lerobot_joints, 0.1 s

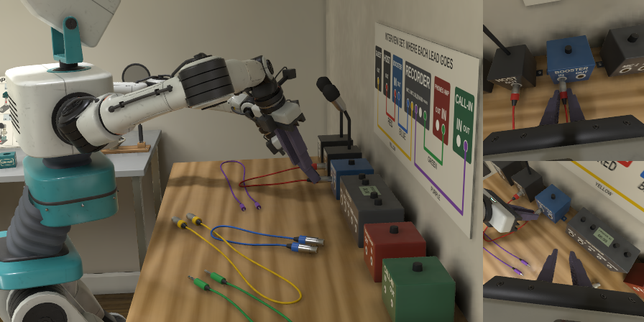R joints 122 53 -117 109 -92 63 46, 550 -238 152, 47 8 -88, 18 -98 0, 30. L joints 83 2 -90 57 -118 56 40, 687 -68 43, 55 -25 -80, -40 -92 1, 18. Torso joints 282. Base. Camera -215 -1595 598, 39 88 -27, 91 -42 -4
{"right_j1.pos": 122.3, "right_j2.pos": 52.8, "right_j3.pos": -117.1, "right_j4.pos": 108.8, "right_j5.pos": -92.3, "right_j6.pos": 63.1, "right_j7.pos": 46.2, "right_grip.pos": 23, "left_j1.pos": 83.3, "left_j2.pos": 1.6, "left_j3.pos": -89.8, "left_j4.pos": 56.9, "left_j5.pos": -118.0, "left_j6.pos": 55.6, "left_j7.pos": 39.5, "left_grip.pos": 14, "t1.pos": 282.4, "forward.pos": 0.0, "left.pos": 0.0, "turn_left.pos": 0.0}

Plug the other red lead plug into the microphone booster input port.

{"right_j1.pos": 122.3, "right_j2.pos": 52.8, "right_j3.pos": -117.1, "right_j4.pos": 108.7, "right_j5.pos": -92.3, "right_j6.pos": 63.0, "right_j7.pos": 46.1, "right_grip.pos": 23, "left_j1.pos": 83.1, "left_j2.pos": -0.5, "left_j3.pos": -89.3, "left_j4.pos": 52.5, "left_j5.pos": -117.0, "left_j6.pos": 54.8, "left_j7.pos": 37.0, "left_grip.pos": 0, "t1.pos": 282.4, "forward.pos": 0.1, "left.pos": 0.0, "turn_left.pos": 0.0}
